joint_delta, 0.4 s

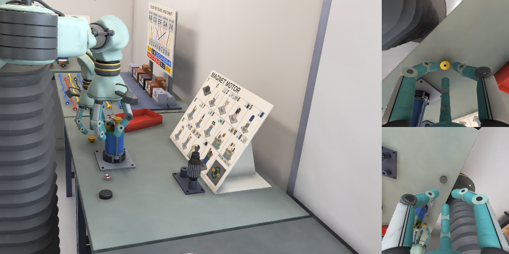R joints 100 59 -103 130 -120 100 38, 378 -268 1000, 0 0 -100, -100 -2 0, 30, tips 0 -23 147, 20 11 147, -19 11 146. L joints 64 35 -93 132 -155 111 152, 320 124 851, 0 0 -100, -2 100 0, 34, tips 0 25 147, 21 -12 147, -22 -12 147. Torso joints 416. Base. Camera 391 -1198 1378, 19 91 -36, 98 -18 8

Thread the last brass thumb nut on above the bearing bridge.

R500500500500500500500501t500501499i500500500m501500500 L466498486469472471495499t500499500i499501500m500500500 B500500500
